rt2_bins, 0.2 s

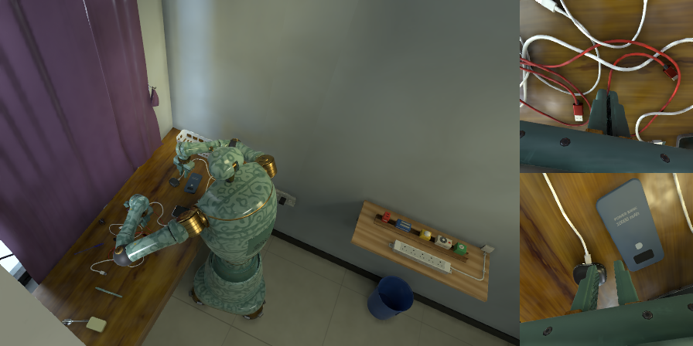R 492 -31 334, -2 8 -100, -97 -24 0, 22. L 401 310 286, 0 1 -100, 10 -100 -1, 2. Base. Camera -570 743 2120, 35 -50 -80, -71 -69 12

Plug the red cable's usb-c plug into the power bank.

0 128 128 128 128 128 128 205 116 116 133 129 129 149 247 128 128 128
